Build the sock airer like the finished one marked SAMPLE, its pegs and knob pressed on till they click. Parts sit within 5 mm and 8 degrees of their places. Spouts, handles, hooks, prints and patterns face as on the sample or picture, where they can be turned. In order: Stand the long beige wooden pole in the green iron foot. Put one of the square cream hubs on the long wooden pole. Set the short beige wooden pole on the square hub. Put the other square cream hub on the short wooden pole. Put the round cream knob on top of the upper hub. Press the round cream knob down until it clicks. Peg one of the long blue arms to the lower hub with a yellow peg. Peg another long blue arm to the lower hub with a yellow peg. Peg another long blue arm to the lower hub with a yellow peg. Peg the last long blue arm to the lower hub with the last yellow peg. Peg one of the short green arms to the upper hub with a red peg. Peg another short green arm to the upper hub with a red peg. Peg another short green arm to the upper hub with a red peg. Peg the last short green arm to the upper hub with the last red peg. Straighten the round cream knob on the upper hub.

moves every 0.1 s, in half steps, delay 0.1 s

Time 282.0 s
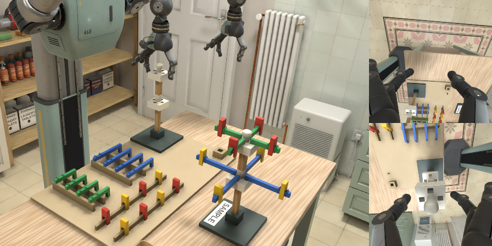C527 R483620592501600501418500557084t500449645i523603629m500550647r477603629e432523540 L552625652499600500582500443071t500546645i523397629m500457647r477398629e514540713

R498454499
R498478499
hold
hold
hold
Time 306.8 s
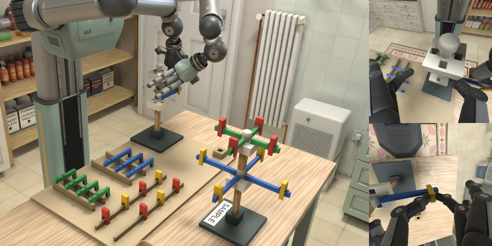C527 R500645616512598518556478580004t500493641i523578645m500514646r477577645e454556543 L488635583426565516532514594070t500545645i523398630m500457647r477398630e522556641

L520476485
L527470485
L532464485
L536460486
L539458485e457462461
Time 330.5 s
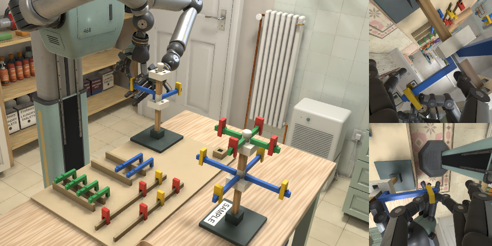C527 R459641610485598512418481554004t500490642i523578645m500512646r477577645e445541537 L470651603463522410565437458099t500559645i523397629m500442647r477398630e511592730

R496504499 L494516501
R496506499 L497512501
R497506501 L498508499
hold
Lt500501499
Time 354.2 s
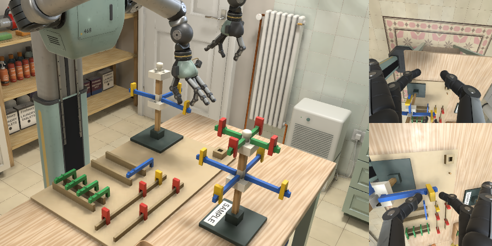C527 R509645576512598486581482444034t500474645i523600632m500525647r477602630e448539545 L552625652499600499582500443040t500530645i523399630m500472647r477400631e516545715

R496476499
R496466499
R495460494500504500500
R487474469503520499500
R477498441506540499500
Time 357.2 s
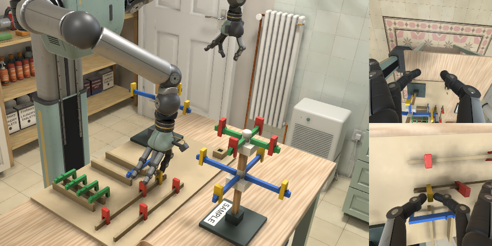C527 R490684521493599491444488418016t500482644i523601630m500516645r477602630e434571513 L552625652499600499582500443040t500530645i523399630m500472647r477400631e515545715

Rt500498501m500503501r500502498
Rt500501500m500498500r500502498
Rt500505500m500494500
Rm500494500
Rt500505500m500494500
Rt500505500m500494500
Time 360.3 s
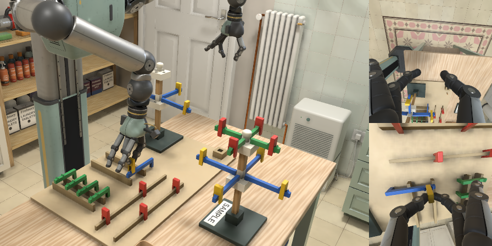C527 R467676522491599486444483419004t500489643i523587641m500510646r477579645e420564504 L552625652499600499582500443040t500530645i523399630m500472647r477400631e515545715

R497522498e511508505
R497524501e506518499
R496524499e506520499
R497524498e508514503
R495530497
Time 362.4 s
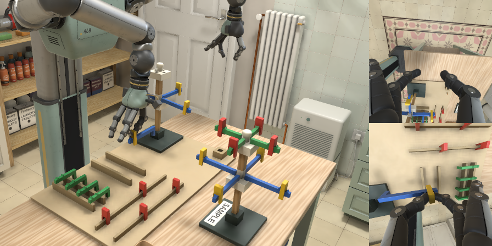C527 R467653540491598483444481419004t500490642i523587641m500512646r477577645e424544513 L552625652499600499582500443040t500530645i523399630m500472647r477400631e515545715

R495414581e520416567
R496424584499500502500e517428567
R495440589499500502500e525452563
R495464589499500502500e532466563
R497492565499500502500e530474559
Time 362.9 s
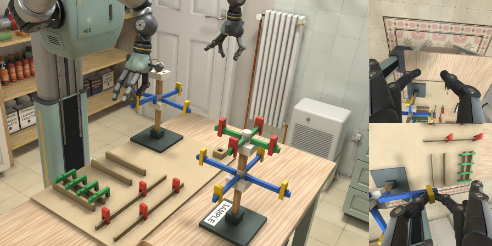C527 R466635564490598481444478420004t500490642i523587641m500512646r477577645e430527531 L552625652499600499582500443040t500530645i523399630m500472647r477400631e516545715

R498512538e525492539
R497512515
R496504502
hold
hold
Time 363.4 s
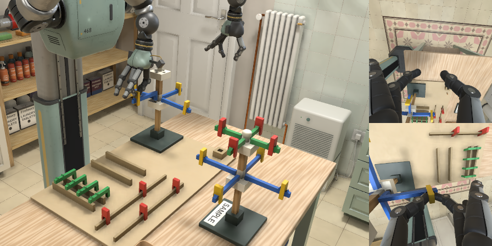C527 R466637569489598481444478420004t500490642i523587641m500512646r477577645e433526536 L552625652499600499582500443040t500530645i523399630m500472647r477400631e516545715

R497500501
hold
R498502499
R498504499501500503500
R498504499
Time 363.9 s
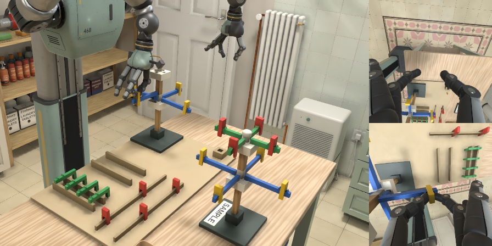C527 R467637569488597481444478420004t500490642i523587641m500512646r477577645e433526536 L552625652499600499582500443040t500530645i523399630m500472647r477400631e516545715

R497504498
R496504499
R496504499
R497506501
R497508501
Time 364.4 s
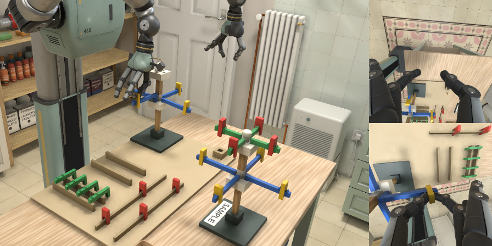C527 R467639569488597481444477420004t500490642i523587641m500512646r477577645e434527536 L552625652499600499582500443040t500530645i523399630m500472647r477400631e516545715

hold
hold
hold
R498506499
R498514499
R497516498503498499500
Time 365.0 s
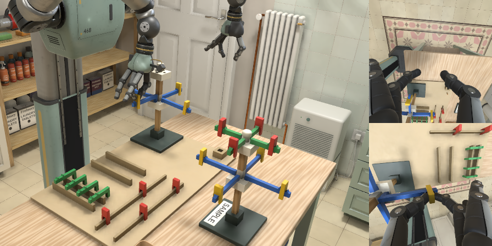C527 R467641569488597481444477420004t500490642i523587641m500512646r477577645e436529536 L552625652499600499582500443040t500530645i523399630m500472647r477400631e516545715

R496514495505498496500
R496512492506498495500
R495510494505498496500
R495506497504500498500
hold
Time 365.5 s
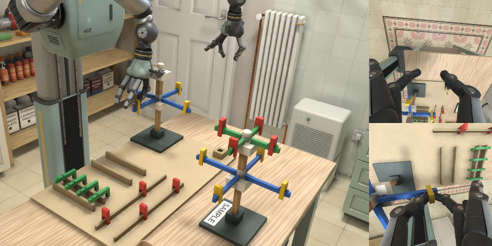C527 R467645568491598485445482418004t500490642i523587641m500512646r477577645e434531531 L552625652499600499582500443040t500530645i523399630m500472647r477400631e516545715

hold
hold
Rt500521488m500465479
Rt500499500i500501500m500499500
Rm500500501
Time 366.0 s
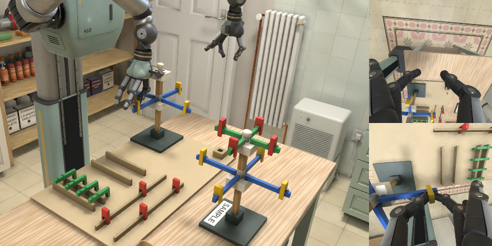C527 R467645568491598485445483419005t500490642i523587641m500512646r477577645e434531531 L552625652499600499582500443040t500530645i523399630m500472647r477400631e516545715

Rm500500499
Rt500500499m500500499
Rm500500499r500502499
Rt500495500i500502499m500505499r500505498
Rt500488502i500509494m500510500r500514493
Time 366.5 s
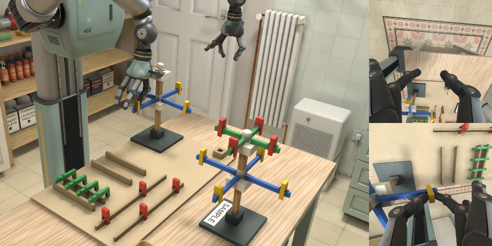C527 R467645568491598485445483419010t500487642i523587641m500515646r477578644e434531531 L552625652499600499582500443040t500530645i523399630m500472647r477400631e516545715

Rt500484502i500510493m500511500r500515492
Rt500490502i500510492m500507501r500513492
Ri500508494r500512492
Ri500504497r500510493
Ri500504496
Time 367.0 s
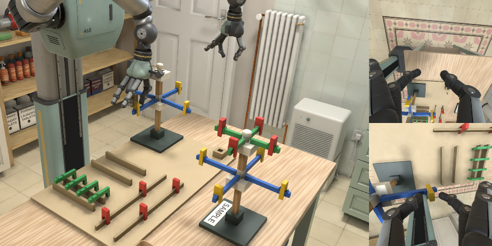C527 R467645568491598485445483419034t500474645i523599632m500525647r477597634e434531531 L552625652499600499582500443040t500530645i523399630m500472647r477400631e516545715

Rr500503497
Rr500502498
hold
R496492499r500504496
R496482499
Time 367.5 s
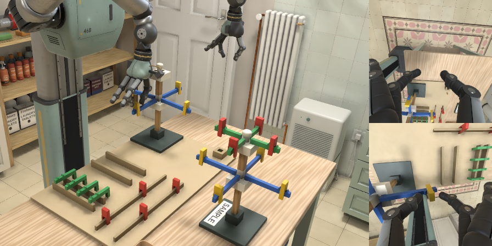C527 R467645568491598485445483419034t500474645i523602629m500525647r477600631e434531531 L552625652499600499582500443040t500530645i523399630m500472647r477400631e516545715

R497472501
R497462501r500502498
R494462477501500498500
R489474434504500498500
R484488399507500497500e430498440
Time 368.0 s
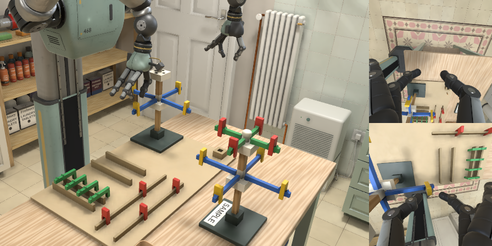C527 R467637566491599485445483418034t500474645i523602629m500525647r477600632e429527530 L552625652499600499582500443040t500530645i523399630m500472647r477400631e516545715

R482498384
R482510381504502498500
R484524385504502498500
R486538389e453552441
R486550393e464556449
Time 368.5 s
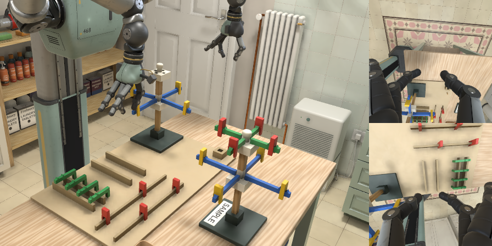C527 R463639533493599491444489418034t500474645i523602629m500525647r477600632e407534510 L552625652499600499582500443040t500530645i523399630m500472647r477400631e516545715

R485556398498500499500e469564453
R484560395e472566456
R485562398e476562464
R487562402e479562471
R487564399e480572472
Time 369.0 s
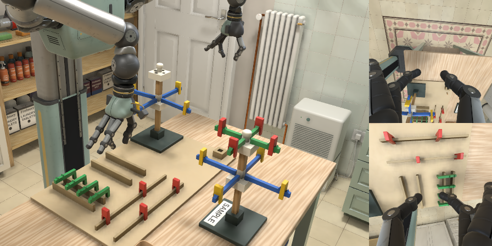C527 R459656504493599491443488418034t500474645i523602629m500525647r477600632e399550499 L552625652499600499582500443040t500530645i523399630m500472647r477400631e515545715

R488560400e486564478
R487558402e491556484
R488556404e498556489
R489548420
R492534444
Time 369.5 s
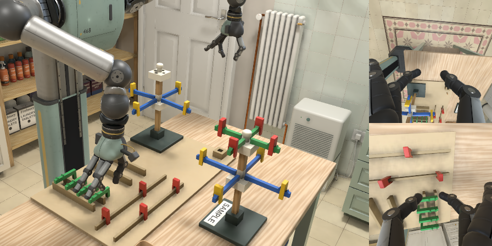C527 R456673477493599490443488419034t500474645i523602629m500525647r477600632e397566495 L552625652499600499582500443040t500530645i523399630m500472647r477400631e515545715

R497518469499498497500
R498506489
hold
hold
hold
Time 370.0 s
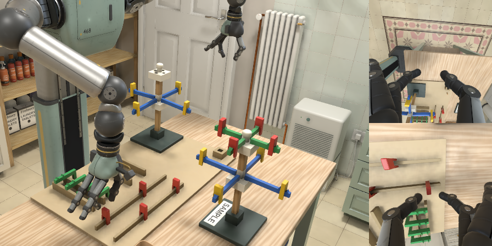C527 R455676471494599490444489418034t500474645i523602629m500525647r477600632e397567495 L552625652499600499582500443040t500530645i523399630m500472647r477400631e515545715

hold
R499498502
R501498503
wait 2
R499498502
hold
R499500502t500501500m500498500
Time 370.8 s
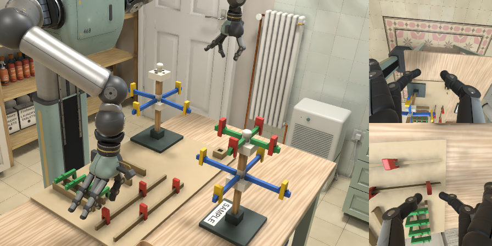C527 R456676471494599490444489418034t500474645i523602629m500525647r477600632e398567495 L552625652499600499582500443040t500530645i523399630m500472647r477400631e515545715

R496516502499502502500t500505500m500494500
R496530502
R497536501t500501500m500498499e510534500
R500530500t500511497i500498502m500483494r500501499e506534499
R497518501t500501500i500501500m500499500r500503497
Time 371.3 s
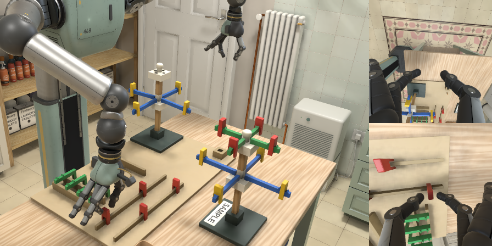C527 R455684471493599490443488419022t500478644i523602629m500518645r477599632e399573495 L552625652499600499582500443040t500530645i523399630m500472647r477400631e515545715

Rt500506499i500499501m500492498r500502498
Rt500497501i500501499m500507502r500504496
Rt500498501
Ri500504497m500506502r500504496
hold
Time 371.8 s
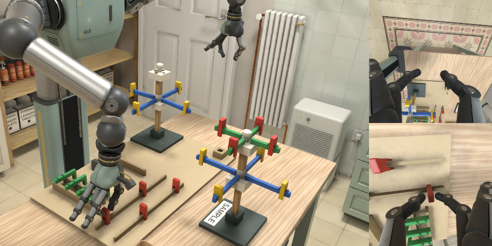C527 R455684471493599490443488419021t500480645i523601631m500518646r477599633e399574495 L552625652499600499582500443040t500530645i523399630m500472647r477400631e515545715

Ri500502498
Rt500503500m500497500
Rt500505500m500495500
Rm500495500
Rt500505500m500495500
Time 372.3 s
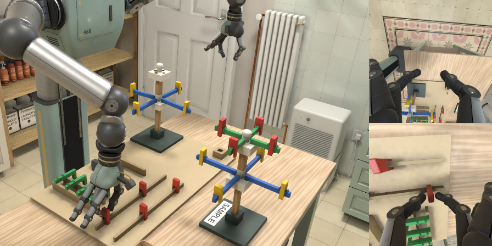C527 R455684471493599490443488419015t500483645i523603629m500516647r477598633e399574495 L552625652499600499582500443040t500530645i523399630m500472647r477400631e515545715

Rt500505500m500495500
Rt500505500m500495500
Rt500501500m500499500
Rt500514493i500497502m500476488r500503497
Rt500530482i500494505m500456467r500501500
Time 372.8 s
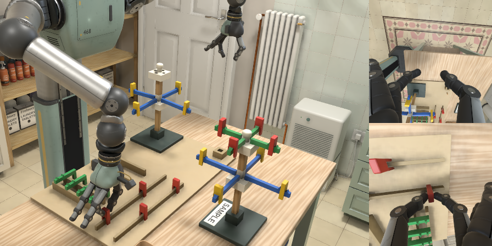C527 R456684471493599490443488419008t500487645i523602630m500512647r477598633e399574495 L552625652499600499582500443040t500530645i523399630m500472647r477400631e515545715

Rt500540468i500494505m500446445r500497502
R499490502t500539469i500494505m500447447r500495504
R499472502t500539470i500494505m500447447r500494505
R488458514t500538472i500493505r500493505
R471452539t500537472i500493504r500495503
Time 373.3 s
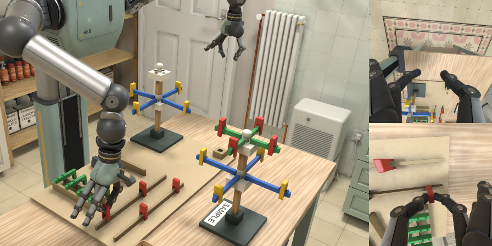C527 R455679472493599490443488419004t500489643i523593637m500511646r477592638e397571494 L552625652499600499582500443040t500530645i523399630m500472647r477400631e515545715

R456452557i500493504m500446446r500497502
R449454567503500499500i500493504r500496502
R455470559i500493504r500495503
R471500539i500493504
R486516520i500494503r500496502
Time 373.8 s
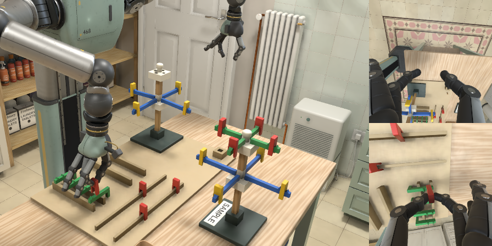C527 R444671487494599490443489418004t500489643i523582643m500511646r477585642e383567493 L552625652499600499582500443040t500530645i523399630m500472647r477400631e515545715

R495512507
hold
Ri500498501r500497501
hold
Rr500497501
